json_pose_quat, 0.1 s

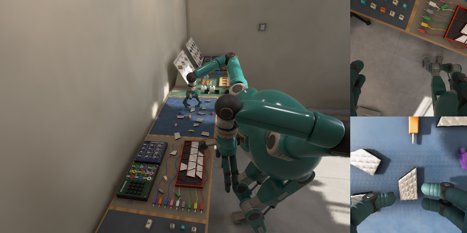R 341 -483 29, 1 -1 -100, 96 -26 1, 33, tips 0 -26 129, 12 25 131, -12 25 131. L 368 378 266, 0 0 -100, 0 -100 0, 126, tips 0 75 145, 12 -74 147, -12 -74 147. Base. Camera 535 865 786, -4 -85 -52, -99 9 -8
{"right": {"position": [0.341, -0.483, 0.029], "rotation": [0.006, 0.794, 0.607, 0.000], "gripper": 0.033, "thumb": [0.000, -0.026, 0.129], "index": [0.012, 0.025, 0.131], "middle": [-0.012, 0.025, 0.131]}, "left": {"position": [0.368, 0.378, 0.266], "rotation": [0.000, 1.000, 0.000, 0.000], "gripper": 0.126, "thumb": [0.000, 0.075, 0.145], "index": [0.012, -0.074, 0.147], "middle": [-0.012, -0.074, 0.147]}, "base": [0.000, 0.000, 0.000]}

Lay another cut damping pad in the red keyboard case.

{"right": {"position": [0.341, -0.483, 0.014], "rotation": [0.005, 0.794, 0.607, -0.001], "middle": [-0.012, 0.025, 0.130]}}
